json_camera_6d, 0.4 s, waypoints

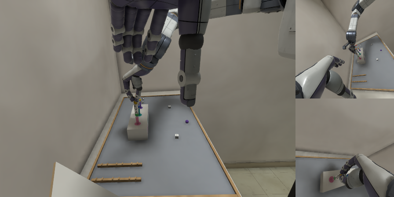R -52 -1 578, 7 92 39, -80 -18 58, 5, tips 16 36 124, 23 51 124, 8 60 126, -10 43 56, -22 42 51. L 18 -37 198, -4 80 60, 41 56 -72, 96, tips 15 12 123, 21 -106 124, 4 -106 125, -13 -107 122, -28 -104 102. Base. Camera 408, -7 -92 -39
{"right": {"position": [-0.052, -0.001, 0.578], "rotation": [-0.602, 0.351, -0.717, -0.795, -0.184, 0.578], "gripper": 0.005, "thumb": [0.016, 0.036, 0.124], "index": [0.023, 0.051, 0.124], "middle": [0.008, 0.060, 0.126], "ring": [-0.010, 0.043, 0.056], "little": [-0.022, 0.042, 0.051]}, "left": {"position": [0.018, -0.037, 0.198], "rotation": [0.912, -0.211, 0.351, 0.408, 0.559, -0.722], "gripper": 0.096, "thumb": [0.015, 0.012, 0.123], "index": [0.021, -0.106, 0.124], "middle": [0.004, -0.106, 0.125], "ring": [-0.013, -0.107, 0.122], "little": [-0.028, -0.104, 0.102]}, "base": [0.000, 0.000, 0.000]}

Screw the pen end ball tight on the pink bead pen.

{"right": {"position": [-0.051, -0.002, 0.579], "rotation": [0.155, 0.370, -0.916, -0.985, 0.128, -0.115], "gripper": 0.021, "thumb": [0.015, 0.029, 0.124], "index": [0.023, 0.064, 0.125], "middle": [0.006, 0.065, 0.125], "ring": [-0.010, 0.041, 0.064], "little": [-0.021, 0.040, 0.058]}, "left": {"position": [0.018, -0.038, 0.199], "rotation": [0.912, -0.211, 0.351, 0.407, 0.558, -0.723], "gripper": 0.096, "thumb": [0.015, 0.012, 0.123], "index": [0.021, -0.106, 0.124], "middle": [0.004, -0.106, 0.125], "ring": [-0.013, -0.107, 0.122], "little": [-0.028, -0.104, 0.102]}, "base": [0.000, 0.001, 0.000]}
